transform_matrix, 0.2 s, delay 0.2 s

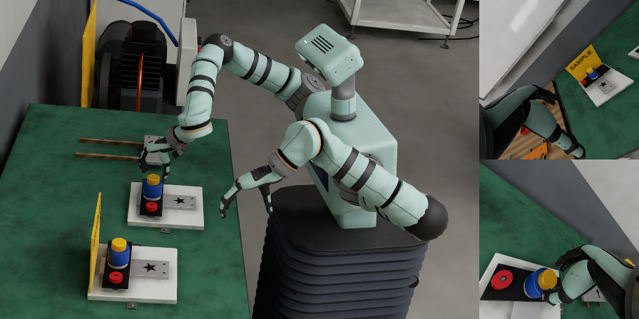R 557 -37 111, 0 0 -100, 77 -64 0, 47, tips 13 9 105, 18 69 105, 3 69 105. L 438 400 291, 0 0 -100, -100 0 0, 81, tips 13 10 103, 18 -89 104, 3 -90 105. Base. Camera 844 1564 1121, -27 -82 -50, -96 23 13
right matrix: 0.641 0.767 0.002 0.557 0.767 -0.641 -0.004 -0.037 -0.001 0.004 -1.000 0.111; gripper: 0.047; thumb: 0.013 0.009 0.105; index: 0.018 0.069 0.105; middle: 0.003 0.069 0.105
left matrix: 0.002 -1.000 0.001 0.438 -1.000 -0.002 -0.002 0.400 0.002 -0.001 -1.000 0.291; gripper: 0.081; thumb: 0.013 0.010 0.103; index: 0.018 -0.089 0.104; middle: 0.003 -0.090 0.105
base: 0.000 0.000 0.000

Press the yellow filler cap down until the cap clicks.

right matrix: 0.642 0.767 0.003 0.562 0.767 -0.642 0.003 -0.057 0.005 0.000 -1.000 0.185; gripper: 0.048
left matrix: 0.002 -1.000 0.002 0.437 -1.000 -0.002 -0.002 0.400 0.002 -0.002 -1.000 0.291
